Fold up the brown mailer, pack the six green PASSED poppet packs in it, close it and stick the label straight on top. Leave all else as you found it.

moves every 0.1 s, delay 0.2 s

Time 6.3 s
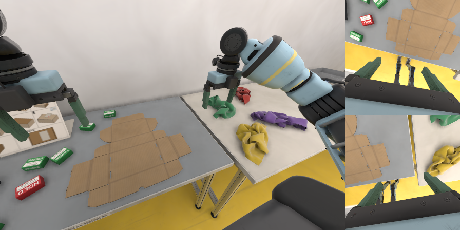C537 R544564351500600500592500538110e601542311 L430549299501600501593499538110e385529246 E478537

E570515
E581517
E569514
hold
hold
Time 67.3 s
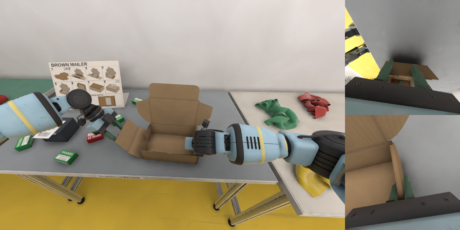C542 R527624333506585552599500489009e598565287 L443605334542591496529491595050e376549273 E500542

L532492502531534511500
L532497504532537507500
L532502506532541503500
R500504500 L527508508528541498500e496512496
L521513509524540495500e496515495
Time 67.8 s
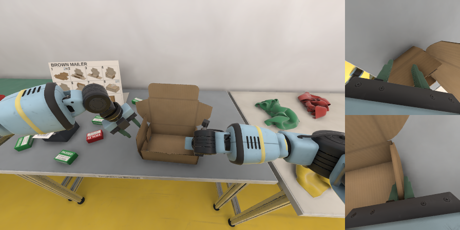C542 R527624332505585552599500490009e598565286 L460601336532591526582459540050e380546277 E500542

L518515508519535495500e499518497
L515515506514528497500e503515501
L512514504510518503500
L509512502508508508500
L506513500507499512500
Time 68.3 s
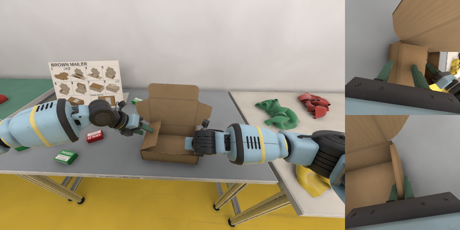C542 R527624332505585552600500490009e598565286 L470607339553579530585453474050e380553276 E500542

L502516499507494515500
L499516499507491516500
L496515499507490517500
L491516499505490516500
L488514500504491513500
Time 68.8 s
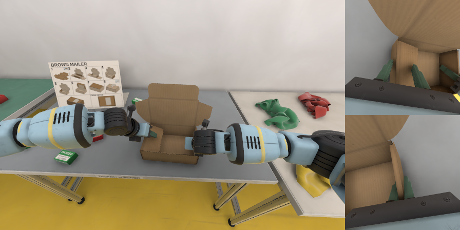C542 R526624332505585552599500490009e598565287 L471613339527585545596481477050e387552282 E500542

L490510501502494508500
L494505501
hold
hold
hold
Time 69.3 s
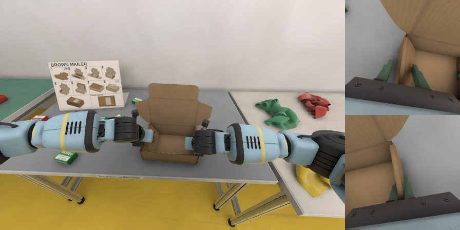C542 R526624332505585552599500490009e598565286 L469617338514585550599493484051e391553284 E500542

hold
hold
hold
L497500501501498504460
L495499501503496507460
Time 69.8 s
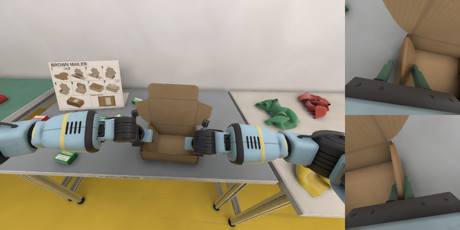C542 R526624332505585552599500490009e598565287 L468617338512586550599494485051e390553284 E500542

L495498501502497505460
L495498501501499502463
L494498501500499501500
L495499501
hold
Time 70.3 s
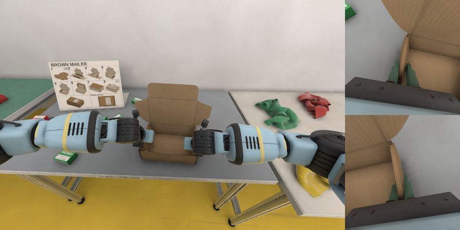C542 R526624332504585552599501490009e597565287 L467616338507585552599499488016e392553285 E500542

hold
hold
L498500501
hold
hold
L498505500500500501508e500499500
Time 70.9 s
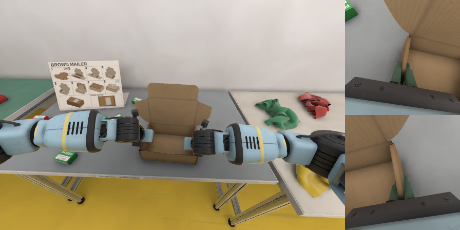C542 R526624332505585552599501490009e597565287 L467616338506585552599500489009e392553285 E500542

L498510500e501501500
L498516500e501506500
L498522500e501510500
L498521500499500501500
L498516500
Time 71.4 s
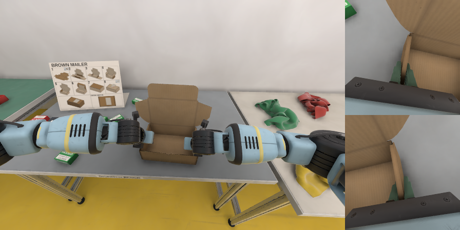C542 R526624332505585552599500489009e597565287 L467620339506585553599500489010e393554286 E500542

L498512500
hold
hold
L498505501500501500490
hold
L498504501
